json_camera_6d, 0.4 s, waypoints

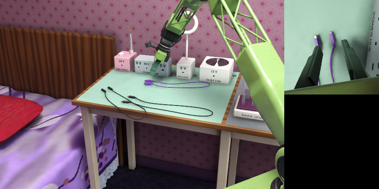R 48 -108 1783, -40 82 41, 9 -41 91, 40. Camera 737, -3 -90 -44
{"arm": {"position": [0.048, -0.108, 1.783], "rotation": [-0.914, -0.395, -0.090, 0.088, -0.409, 0.908], "gripper": 0.040}}

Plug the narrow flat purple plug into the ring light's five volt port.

{"arm": {"position": [0.036, -0.091, 1.793], "rotation": [-0.911, -0.409, -0.054, 0.094, -0.333, 0.938], "gripper": 0.018}}
